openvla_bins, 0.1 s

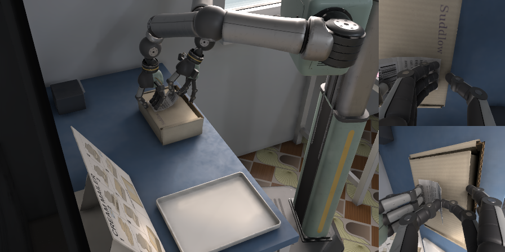R -58 -127 1618, -49 78 38, 76 17 63, 0, tips 0 -9 143, 23 55 151, 0 2 145, -23 78 145. L -146 -84 1588, -6 79 61, -89 23 -39, 12, tips 0 16 145, 23 -14 146, 0 -14 146, -23 -14 146. Base. Camera 1820, 1 -78 -62

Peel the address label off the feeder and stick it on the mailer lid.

128 127 128 128 128 128 0 128 126 130 128 123 130 128 131 132 128 128 128 128 128 128 128 128 128 26 128 128 128 128 128 128 128 128 128 128 127 128 128 128 128
